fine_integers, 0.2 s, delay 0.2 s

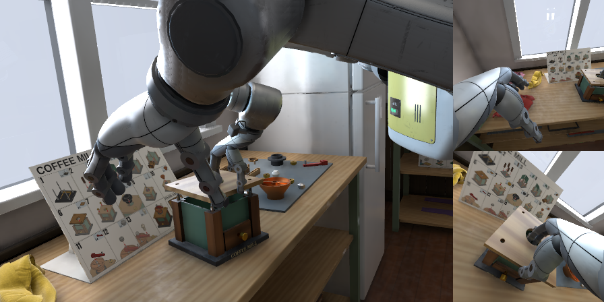R 518 -94 168, 0 0 -100, 68 -74 1, 55, tips 13 15 134, 26 87 136, 6 87 136, -11 46 60. L 582 419 342, -9 -50 -86, -94 33 -10, 104, tips 9 10 133, 25 -112 135, 6 -113 135, -11 -113 131. Base. Camera 514 845 473, 0 -97 -23, -100 2 -8
51792,-9438,16805,29229,11375,12,5543,1280,1533,13400,2559,8690,13554,641,8702,13570,-1073,4628,6020,58237,41902,34204,15347,-22382,5316,10370,877,991,13309,2489,-11245,13485,650,-11258,13531,-1134,-11313,13133,0,0,0

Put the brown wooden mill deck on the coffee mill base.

51777,-9441,16151,29191,11364,34,4095,1530,5835,12100,2363,6360,13140,578,6477,12920,-1069,4550,6079,58218,41910,34212,15349,-22393,5313,10370,877,991,13309,2491,-11245,13485,651,-11258,13531,-1136,-11313,13133,3,8,1
